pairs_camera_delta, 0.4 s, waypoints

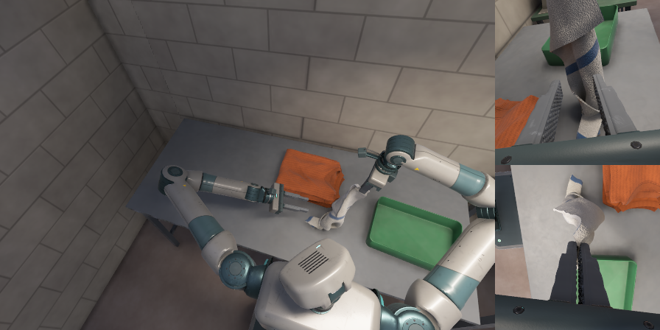R 435 89 981, -2 51 86, 54 -72 44, 4. L 264 182 1199, 95 24 20, -11 86 -49, 42. Base. Camera 1342, -10 -57 -81

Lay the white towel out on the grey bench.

R: position x=+0 y=+0 z=+0 rotation rx=+2.2 ry=+11.7 rz=+16.8 grip=-2 | L: position x=+8 y=-11 z=-5 rotation rx=-0.7 ry=+1.1 rz=-2.0 | base forward=+0 left=+0 turn_left=+0.0
